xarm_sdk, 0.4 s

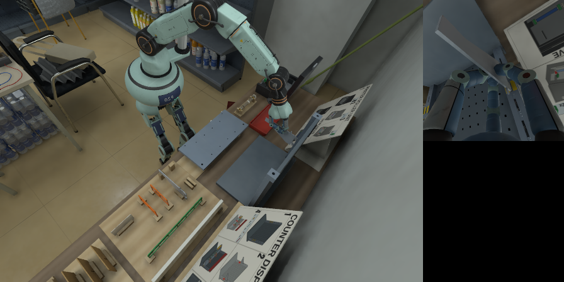R 661 204 158, 39 7 -92, 72 59 36, 0, tips 0 -6 145, 9 4 146, -5 2 146. Base. Camera 872 -450 898, -40 41 -82, 65 75 5
arm.set_servo_cartesian([661.1, 203.5, 158.0, 158.7, 10.6, 125.4])
arm.set_gripper_position(0)
arm.move_thumb(0.0, -6.1, 145.2)
arm.move_index(8.8, 4.3, 146.1)
arm.move_middle(-4.8, 2.3, 146.4)
base.move(0.0, 0.0, 0.0)

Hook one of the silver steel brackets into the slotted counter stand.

arm.set_servo_cartesian([666.9, 203.4, 158.2, 158.7, 10.6, 125.4])
arm.set_gripper_position(205)
arm.move_thumb(0.0, 17.6, 128.2)
arm.move_index(-23.2, -12.9, 118.7)
arm.move_middle(27.3, -15.3, 115.9)
